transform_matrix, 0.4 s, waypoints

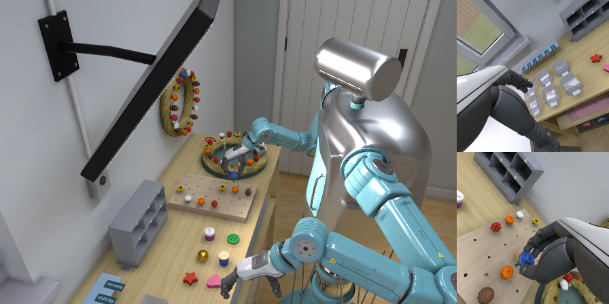R 405 -225 109, 0 0 -100, 100 1 0, 22, tips 15 29 124, 26 65 125, 7 66 125. L 323 441 273, 0 0 -100, -100 0 0, 96, tips 15 12 123, 21 -106 124, 4 -106 125. Base. Camera 333 990 1026, 6 -83 -56, -100 -7 -1
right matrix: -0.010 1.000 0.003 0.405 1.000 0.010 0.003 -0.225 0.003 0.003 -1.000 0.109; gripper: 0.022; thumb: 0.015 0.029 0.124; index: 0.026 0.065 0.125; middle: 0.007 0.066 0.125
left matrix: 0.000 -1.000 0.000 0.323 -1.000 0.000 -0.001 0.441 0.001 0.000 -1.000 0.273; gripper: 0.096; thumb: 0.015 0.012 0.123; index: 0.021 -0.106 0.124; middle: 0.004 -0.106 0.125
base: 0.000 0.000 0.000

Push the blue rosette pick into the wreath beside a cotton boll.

right matrix: 0.150 0.989 0.000 0.451 0.989 -0.150 0.001 -0.371 0.001 0.000 -1.000 0.109; gripper: 0.007; thumb: 0.021 0.062 0.110; index: 0.022 0.046 0.119; middle: 0.006 0.049 0.118
left matrix: -0.001 -1.000 0.000 0.323 -1.000 0.001 0.000 0.441 0.000 0.000 -1.000 0.272
